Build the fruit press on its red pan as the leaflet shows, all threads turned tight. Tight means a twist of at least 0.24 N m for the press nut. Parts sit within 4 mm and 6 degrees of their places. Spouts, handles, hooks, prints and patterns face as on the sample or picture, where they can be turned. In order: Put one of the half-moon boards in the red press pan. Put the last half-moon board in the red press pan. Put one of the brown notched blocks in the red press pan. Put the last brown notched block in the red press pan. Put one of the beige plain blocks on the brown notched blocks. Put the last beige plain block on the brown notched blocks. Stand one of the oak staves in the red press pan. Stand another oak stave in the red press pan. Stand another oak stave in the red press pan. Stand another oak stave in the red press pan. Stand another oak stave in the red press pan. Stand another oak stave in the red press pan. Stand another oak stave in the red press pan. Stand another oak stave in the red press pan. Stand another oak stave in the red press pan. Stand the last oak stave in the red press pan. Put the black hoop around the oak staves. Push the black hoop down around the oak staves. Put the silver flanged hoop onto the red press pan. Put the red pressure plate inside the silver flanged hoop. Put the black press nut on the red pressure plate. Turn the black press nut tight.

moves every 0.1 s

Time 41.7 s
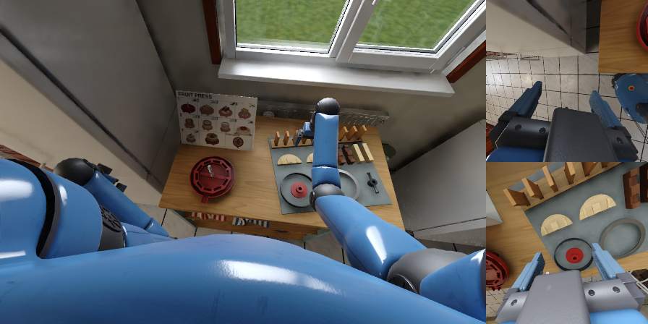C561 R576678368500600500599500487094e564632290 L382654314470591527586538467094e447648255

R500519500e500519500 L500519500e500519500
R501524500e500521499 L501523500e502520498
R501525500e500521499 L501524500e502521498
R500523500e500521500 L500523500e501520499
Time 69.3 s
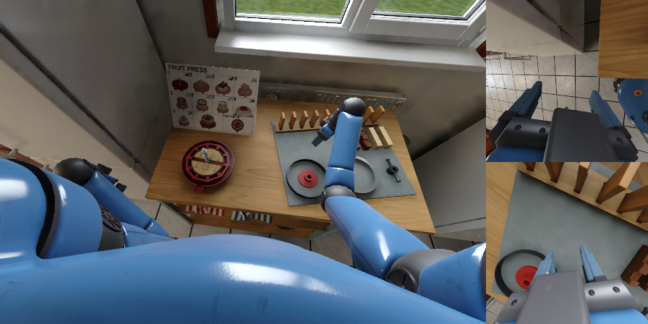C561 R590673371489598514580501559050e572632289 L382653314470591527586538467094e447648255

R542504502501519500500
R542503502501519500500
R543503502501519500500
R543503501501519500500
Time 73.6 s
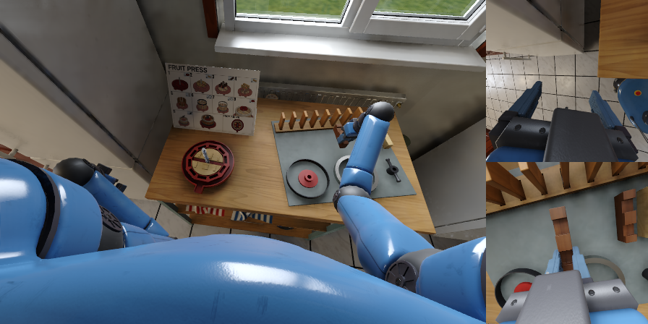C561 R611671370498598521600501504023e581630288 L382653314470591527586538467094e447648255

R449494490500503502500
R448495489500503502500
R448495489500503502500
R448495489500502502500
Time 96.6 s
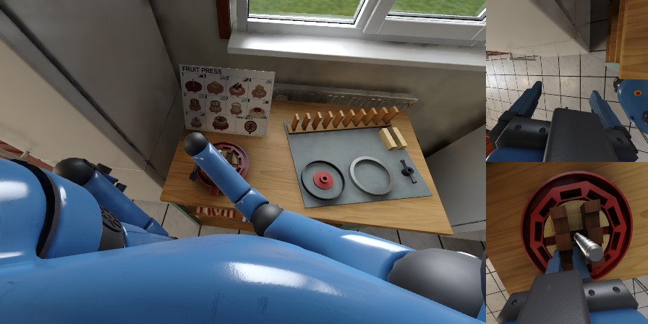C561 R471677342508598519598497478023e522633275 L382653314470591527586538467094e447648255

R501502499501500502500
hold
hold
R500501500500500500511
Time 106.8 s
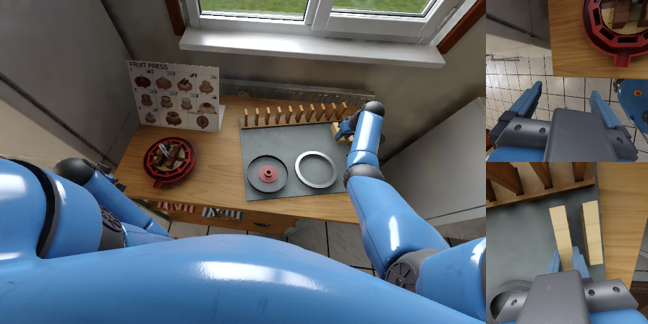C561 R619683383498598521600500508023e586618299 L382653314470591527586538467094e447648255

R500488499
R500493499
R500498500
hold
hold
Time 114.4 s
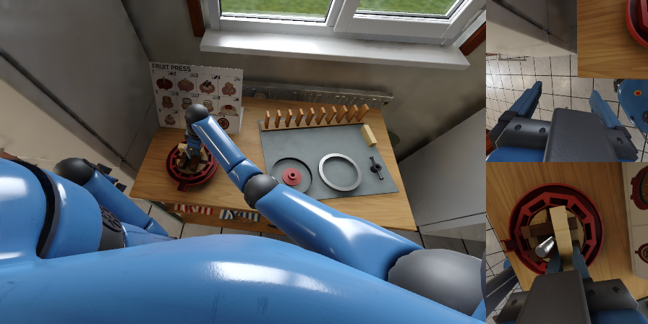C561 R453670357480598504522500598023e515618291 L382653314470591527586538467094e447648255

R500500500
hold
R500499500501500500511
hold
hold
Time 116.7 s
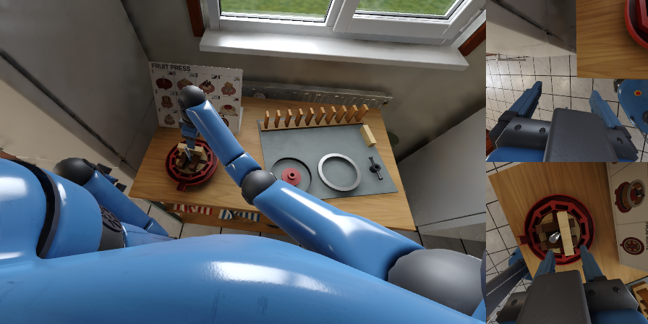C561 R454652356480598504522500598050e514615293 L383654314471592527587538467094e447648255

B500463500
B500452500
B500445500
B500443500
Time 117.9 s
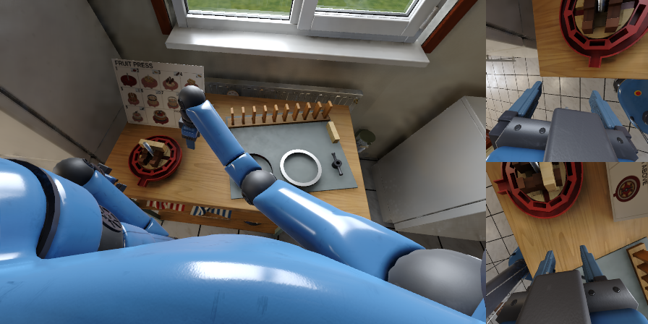C561 R454652356480598504522500598050e515615293 L383654314470592527587538467094e448648255

R502499500
hold
hold
hold
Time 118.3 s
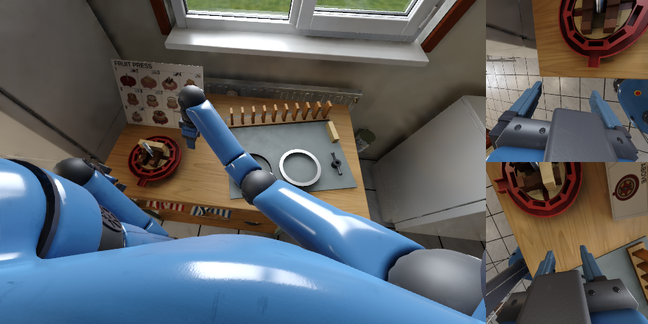C561 R453652357479598504522500598050e512615294 L382653314470591527586538467094e446648255

hold
hold
R509501501
R520503503500501500500
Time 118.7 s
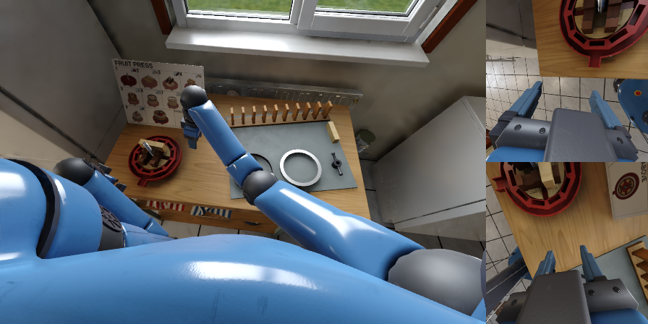C561 R456652357480598504522500598050e515616293 L382653314470592527587538467094e447648255

R535505506500503500500
R546507508500506500500
R552508509500510500500
R553509510500512500500
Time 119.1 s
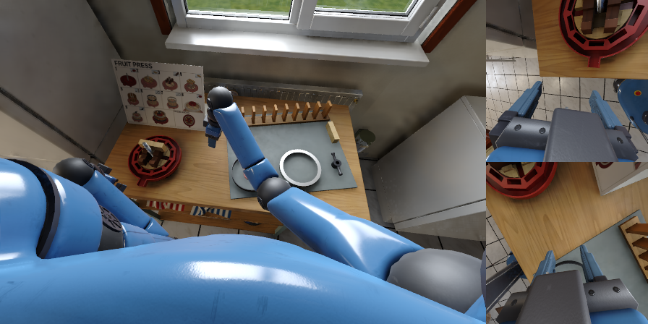C561 R476656361480598507533500594050e524624292 L382653314470591527586538467094e447648255

R553509510500513500500
R554509510500514500500
R554508510500514499500
R554508510500514499500
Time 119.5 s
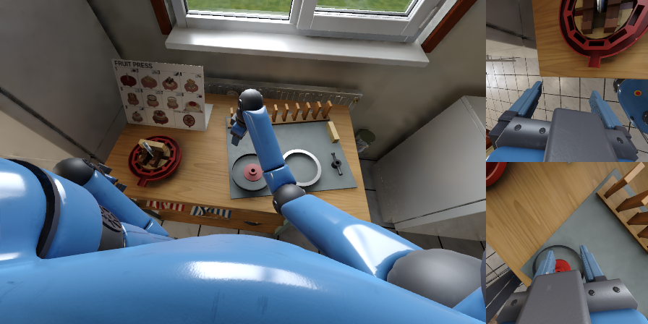C561 R500659365482598511552500585050e536630289 L382653314470591527586538467094e447648255

R554509510500514500500
R553509510500514500500
R553508511500514499500
R554509511500513499500
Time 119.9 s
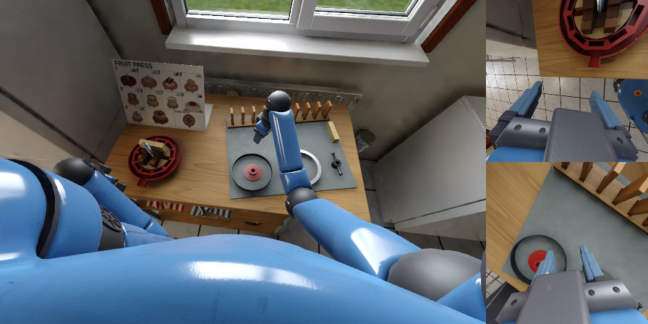C561 R524663370485598515569500572050e546633287 L382653314470591527586538467094e447648255

R554509510500513500500
R554508510500514500500
R554508510500514499500
R554508511500514499500
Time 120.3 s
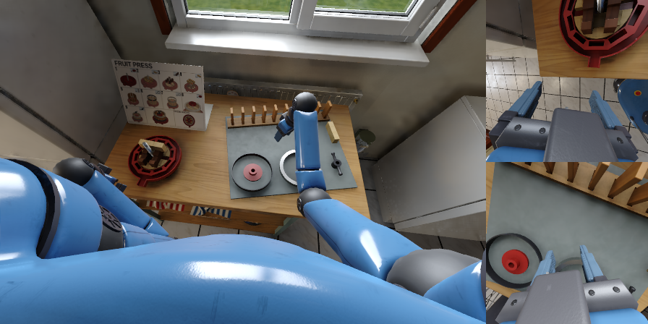C561 R548667374488598517583500556050e555634288 L382653314470591527586538467094e447648255

R553508511500514500500
R554508510500514500500
R554508510500514499500
R554508510500514499500
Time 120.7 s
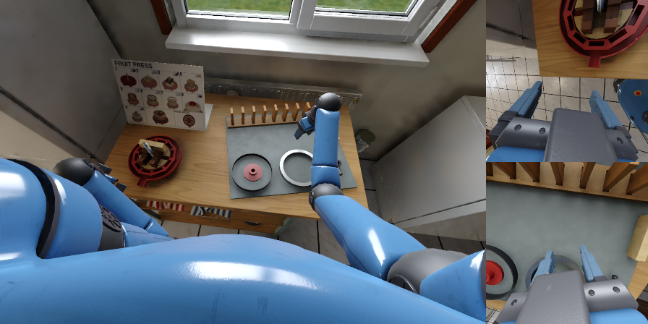C561 R572671379492598519593500537050e564632290 L382653314470591527586538467094e447648255

R554508510500513500500
R554507511501513500500
R554508510501513499500
R553508509500513499500
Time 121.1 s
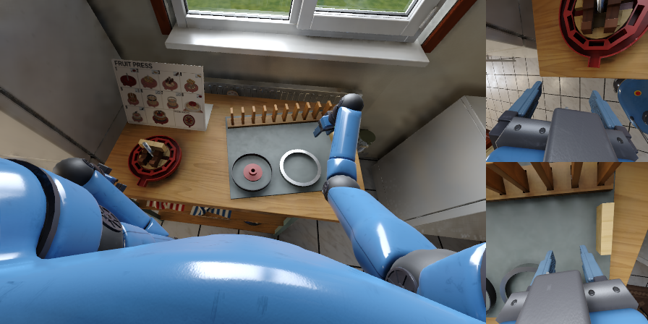C561 R597675383496598520598500517050e574627295 L382653314470591527586538467094e447648255

R550507509500510499500
R544506508500506499500
R532504506500503500500
R519502504
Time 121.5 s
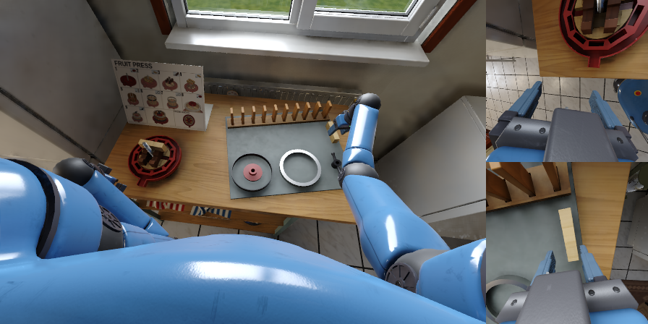C561 R614678386498598520600501509050e583619300 L382653314470591527586538467094e446648255

R508501501
hold
hold
hold
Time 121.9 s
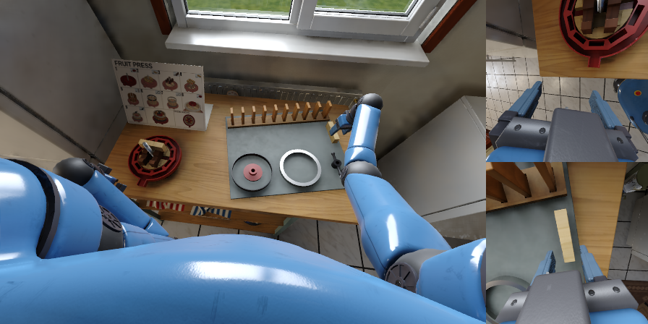C561 R615678386498598520600500509050e584617301 L382653314470591527586538467094e447648255

hold
hold
R500504500
R500509500
R500513501
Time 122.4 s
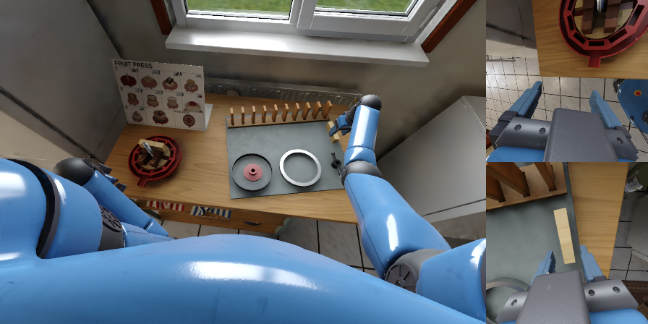C561 R615680386498598520600500509050e584617301 L382653314470591527586538467094e447648255

R500516501501500499500
R500514500
R500510500
hold
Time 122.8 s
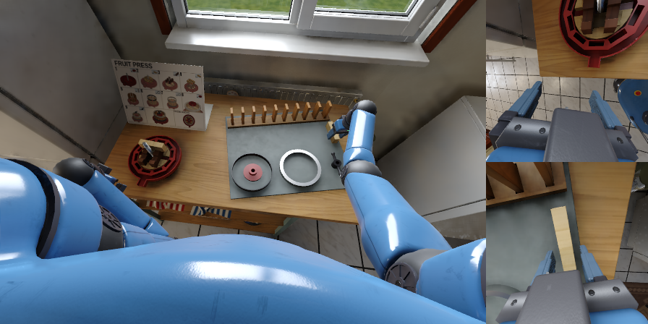C561 R615686387499598521600499509050e584617302 L382653314470591527586538467094e447648255

hold
hold
R500500499500500500460
R500500500500500500460
R500500500500500500460
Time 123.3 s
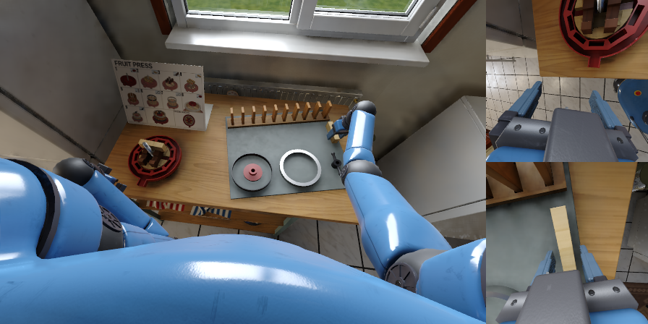C561 R615686387499598521600499509047e584617302 L382653314470591527586538467094e447648255

hold
R500500500500500500460
hold
R500499500
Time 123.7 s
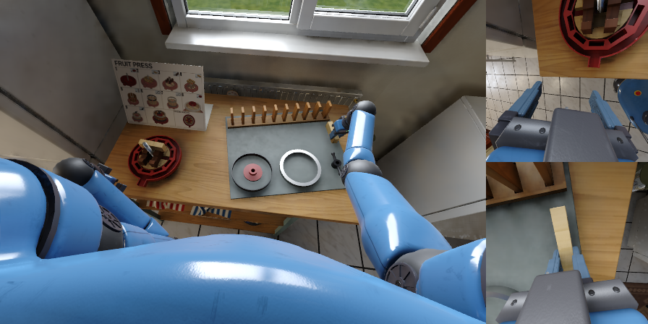C561 R615686387499598521600499509023e584617302 L382653314470591527586538467094e447648255

R500494500
R500488498
R499482491
R497481482
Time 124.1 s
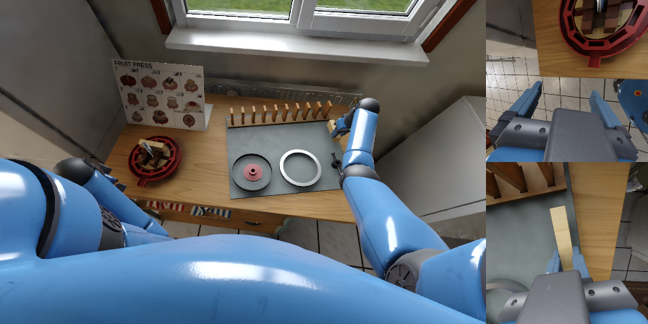C561 R614680384499598521600499509023e583619299 L382653314470591527586538467094e447648255

R496486473
R496492469
R497497475
R499500485
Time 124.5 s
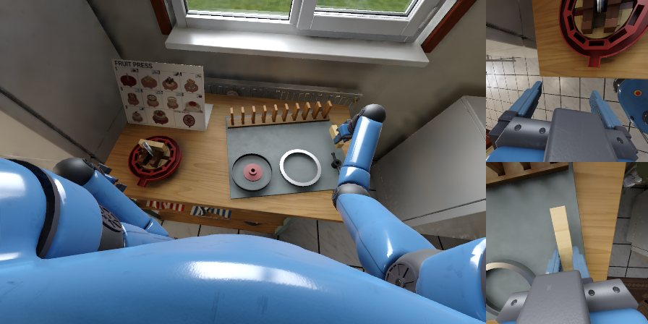C561 R613677373499598521600499509023e580629289 L382653314470591527586538467094e447648255

R500501493
hold
hold
hold
hold
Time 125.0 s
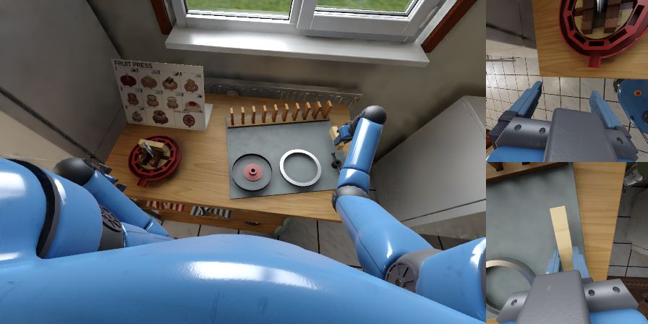C561 R613678372499598521600499509023e580630288 L382653314470591527586538467094e447648255

B500504500
B500512500
B500522500
B500531500
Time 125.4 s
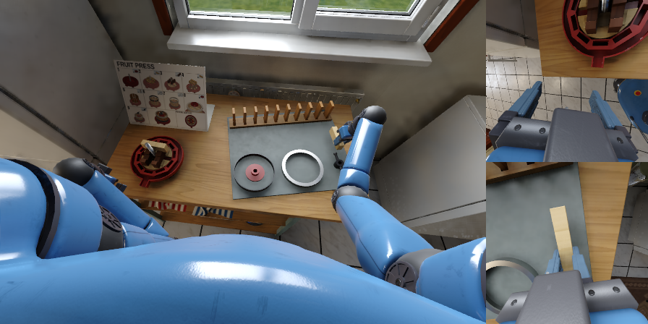C561 R612678372498598521600500509023e578630288 L381653314470591527586539467094e445648255

B500539500
B500546500
B500551500
B500555501
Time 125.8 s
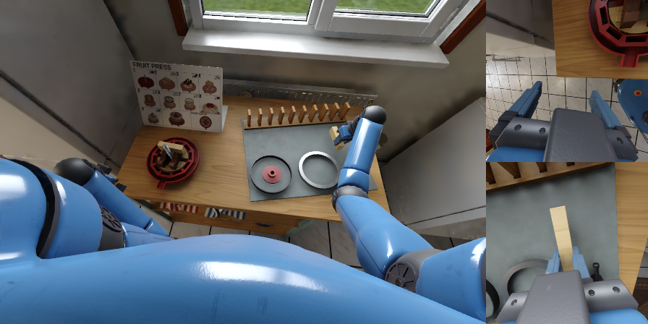C561 R613678372499598521600499509023e580630288 L382653314470591527586538467094e446648255

B500558501
B500559500
B500559500
B500559500
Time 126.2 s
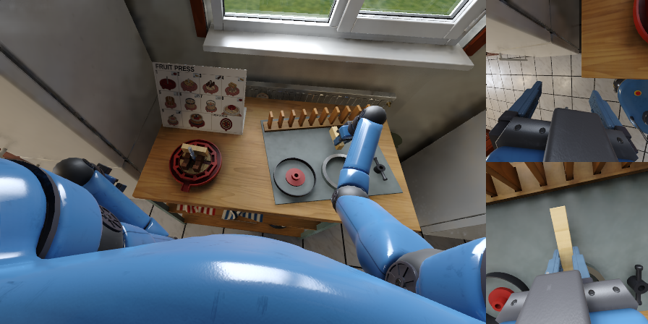C561 R613678372499598521600499509023e580630288 L382653314470591527587538467094e447648255

B500556500
B499552500
B499547501
B500542501
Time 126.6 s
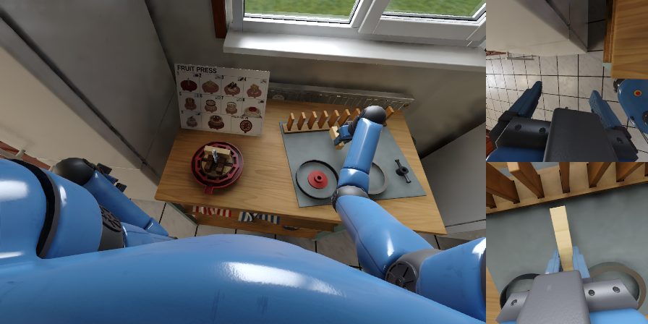C561 R613677372499598521600499509023e580630287 L382654314470592527587538467094e447648255

B500535500
B500526500
B500517500
R502501499500500501500 B500509500
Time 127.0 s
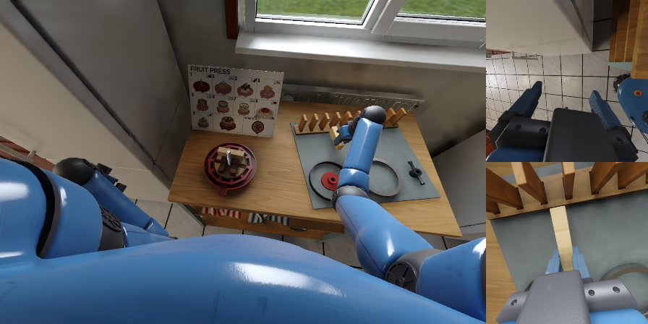C561 R614677372499598521600499509023e581630287 L383654314471592527587538467094e448648255

hold
hold
R501499500
hold
